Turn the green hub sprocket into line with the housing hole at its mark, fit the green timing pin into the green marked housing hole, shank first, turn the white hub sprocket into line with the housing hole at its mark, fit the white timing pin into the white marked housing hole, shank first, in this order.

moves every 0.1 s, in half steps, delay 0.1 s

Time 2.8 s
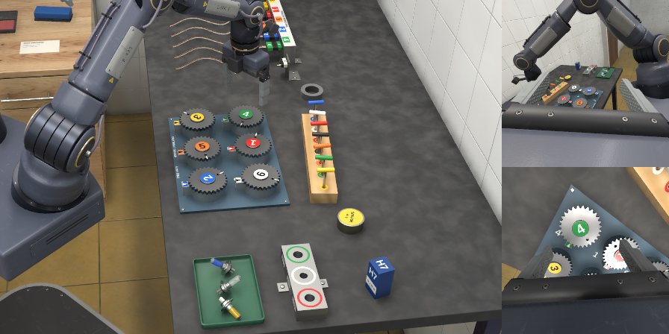C539 R508791671502600500576499435104e456694621 L418728683562507422424528442110e332681685

R502532513500490503500
R499516504
hold
R498498499
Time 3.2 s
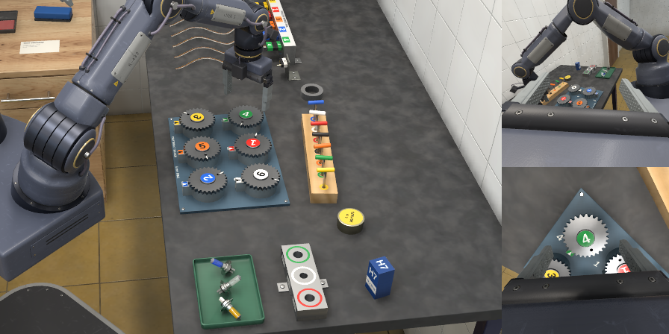C539 R508797674500600500581500441104e460701625 L418728683562507422424528442110e332681685

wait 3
R500498497
R498496496
hold
hold
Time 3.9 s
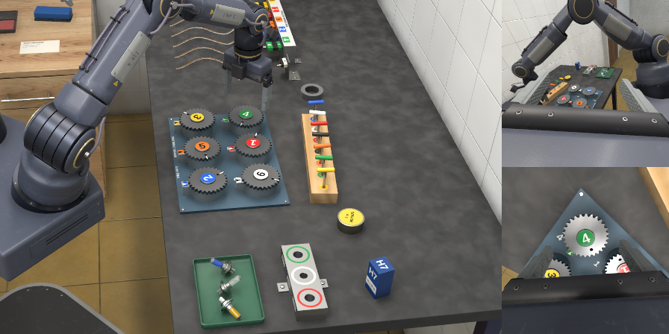C539 R508797674500600500580500441104e460700625 L418728683562507422424528442110e332681685

hold
R500514497
R500530497
R500542497
R498546499
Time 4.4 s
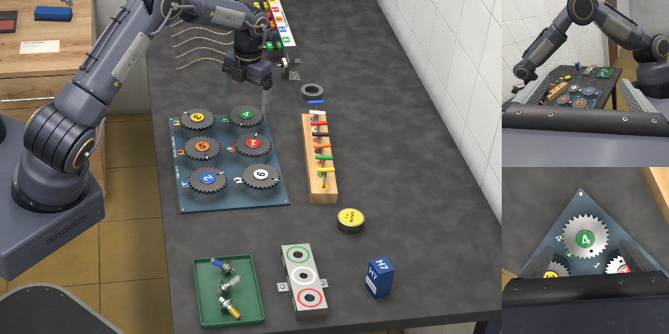C539 R508800674500600500580500441104e460702625 L418728683562507422424528442110e332681685

R498542499
R498532499
R500516497
hold
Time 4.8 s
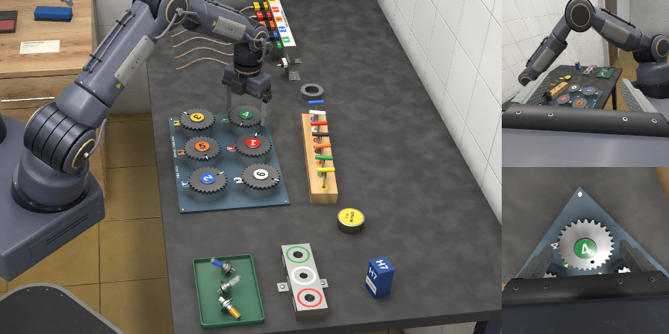C539 R508809674500600500580500441104e462706627 L418728683562507422424528442110e332681685

hold
R498498499500500500474
hold
hold
hold
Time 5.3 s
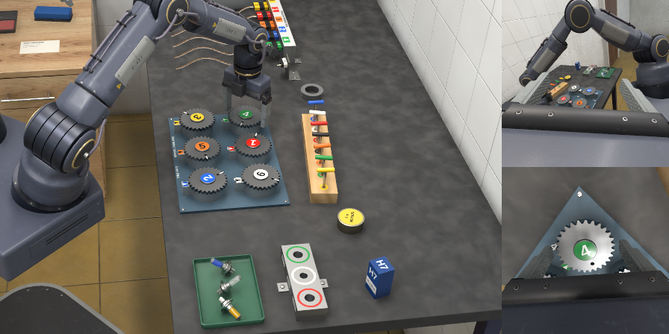C539 R508809674500600500580500441096e462706628 L418728683562507422424528442110e332681685

hold
hold
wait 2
R500500497500524500500
R500500497500552500500
